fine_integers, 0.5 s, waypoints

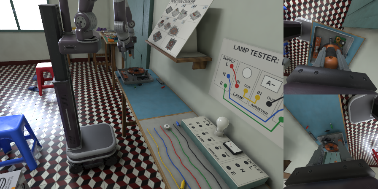R 311 -226 269, 30 32 -90, -95 18 -25, 48. L 419 152 211, -1 0 -100, 99 11 0, 33. Base. Camera 40 -1300 603, 29 82 -49, 95 -31 5
31090,-22616,26913,-17618,20280,698,4829,41931,15170,21145,-20892,-23407,46,3268,0,0,0

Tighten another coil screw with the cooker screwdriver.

31087,-22624,26920,-17606,20296,691,4829,41857,15220,20968,-28605,-12814,7,2288,1,-13,0
